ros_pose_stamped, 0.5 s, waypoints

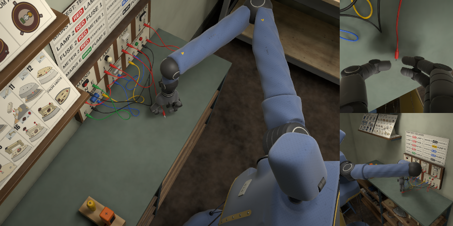R 579 -406 56, 2 -1 -100, -72 -69 -1, 22, tips 0 -23 159, 15 21 160, -15 21 160. Base. Camera 354 366 1489, 12 -47 -87, -92 -37 7
pose: {position: {x: 0.5791, y: -0.4064, z: 0.0561}, orientation: {x: 0.919, y: -0.394, z: 0.011, w: 0.001}}
gripper: {position: 0.0222}
thumb: {thumb_x: 0.0000, thumb_y: -0.0234, thumb_z: 0.1586}
index: {index_x: 0.0152, index_y: 0.0213, index_z: 0.1598}
middle: {middle_x: -0.0152, middle_y: 0.0214, middle_z: 0.1601}
base: {forward: 0.0000, left: 0.0000, turn_left: 0.000}

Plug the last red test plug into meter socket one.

pose: {position: {x: 0.5927, y: -0.4228, z: 0.0151}, orientation: {x: 0.901, y: -0.403, z: 0.149, w: 0.063}}
thumb: {thumb_x: 0.0000, thumb_y: -0.0235, thumb_z: 0.1585}
index: {index_x: 0.0152, index_y: 0.0212, index_z: 0.1599}
middle: {middle_x: -0.0152, middle_y: 0.0213, middle_z: 0.1602}
